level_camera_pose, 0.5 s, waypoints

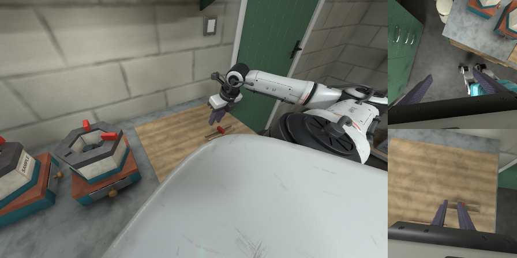R 97 428 545, -17 94 28, 86 0 52, 30. L -391 96 -228, 0 100 0, 47 0 88, 128. Base. Head -62 41. Camera 1351, 0 66 75, 100 0 0
R524607386483594528586500552030 L402524193500600500547500588128 B500500500 E500500

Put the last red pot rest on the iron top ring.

R534611389483594529586500552030
